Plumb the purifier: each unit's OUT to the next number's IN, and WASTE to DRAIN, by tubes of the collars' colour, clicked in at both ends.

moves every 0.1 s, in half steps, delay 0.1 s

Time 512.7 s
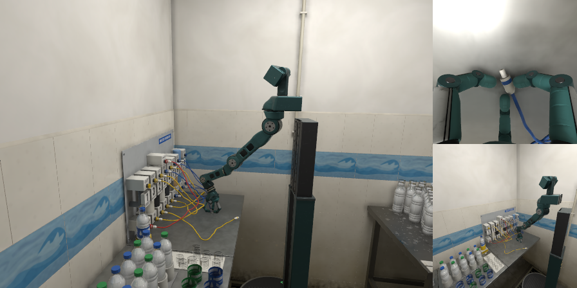C512 R494719697497600509422492562031t500476637i520512637m479512637e531622680

Rt500501500i498499500m502499500
Rt500504500i495497500m505497500
hold
Rt500504500i495497500m505497500
Rt500504500i495497500m505497500
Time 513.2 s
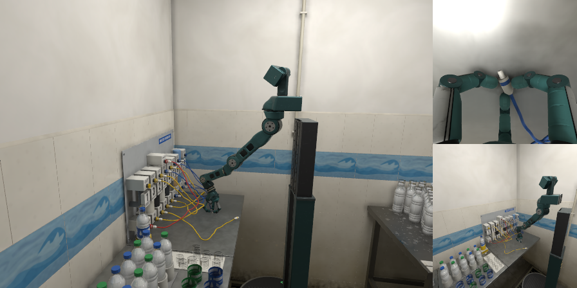C512 R494719697497600509422492562022t500480637i516509637m484509637e531622680

Rt500501500i500500499m505497500
Rt500501498i496498497m504498497
Rt500509494i486492490m513493490
Rt500513491i481489486m517490485
Rm516491487
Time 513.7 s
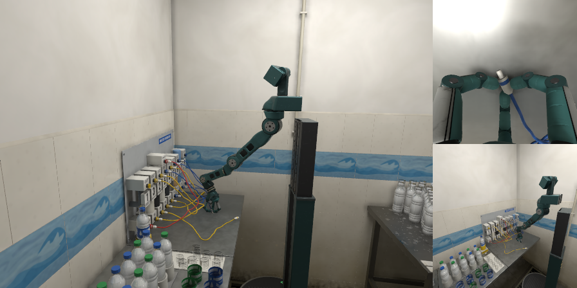C512 R494719697497600509422492562016t500483635i515509636m488507635e531622680

hold
Rt500509494i481489487m514492490
hold
Rt500509494i480489486
hold
hold
